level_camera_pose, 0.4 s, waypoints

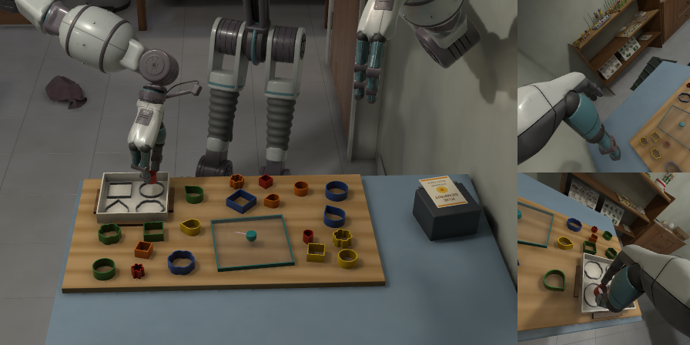R -252 1218 1705, 0 100 0, -38 0 -92, 12, tips 21 34 153, 23 79 155, 9 55 81. L 219 798 1440, 0 100 0, 27 0 96, 119, tips 21 13 152, 30 -130 154, 6 -130 154. Base. Camera 2077, 1 58 81, 100 -1 0
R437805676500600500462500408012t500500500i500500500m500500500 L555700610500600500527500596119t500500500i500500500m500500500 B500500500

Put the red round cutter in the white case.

R437806676501600500462500407000t501507499i501493498
